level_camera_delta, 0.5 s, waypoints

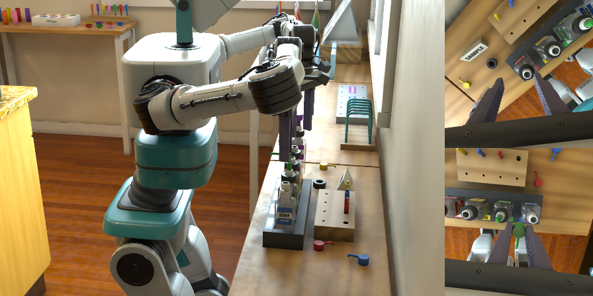R 145 591 1380, 0 100 -1, -26 -1 -97, 25. L 205 604 1586, 0 100 0, -71 0 -71, 58. Base. Camera 815, -1 38 92, 100 2 0

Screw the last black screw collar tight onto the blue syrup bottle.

R515491541502492500490 L541562535500375500500 B500500500
